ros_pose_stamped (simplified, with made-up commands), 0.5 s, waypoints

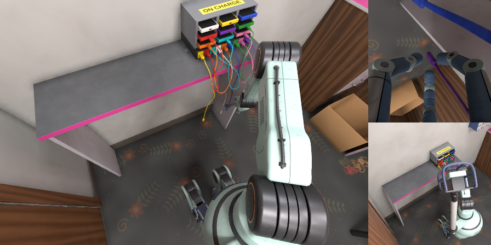R 431 -392 512, 36 -36 -86, 58 -63 51, 26, tips 0 -21 147, 18 10 147, -18 10 147. Base. Head -25 62. Camera 40 183 1389, 43 -20 -88, -42 -91 0
pose: {position: {x: 0.4305, y: -0.3920, z: 0.5125}, orientation: {x: 0.898, y: 0.353, z: 0.105, w: 0.242}}
gripper: {position: 0.0256}
thumb: {thumb_x: 0.0000, thumb_y: -0.0207, thumb_z: 0.1466}
index: {index_x: 0.0179, index_y: 0.0102, index_z: 0.1466}
middle: {middle_x: -0.0184, middle_y: 0.0104, middle_z: 0.1466}
base: {forward: 0.0000, left: 0.0000, turn_left: 0.000}
head: {pan: -0.436, tilt: 1.081}

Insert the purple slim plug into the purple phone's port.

pose: {position: {x: 0.4360, y: -0.3984, z: 0.5087}, orientation: {x: 0.898, y: 0.352, z: 0.106, w: 0.242}}
gripper: {position: 0.0258}
thumb: {thumb_x: 0.0000, thumb_y: -0.0210, thumb_z: 0.1460}
index: {index_x: 0.0177, index_y: 0.0109, index_z: 0.1465}
middle: {middle_x: -0.0188, middle_y: 0.0109, middle_z: 0.1467}
base: {forward: 0.0001, left: 0.0000, turn_left: 0.000}
head: {pan: -0.434, tilt: 1.079}
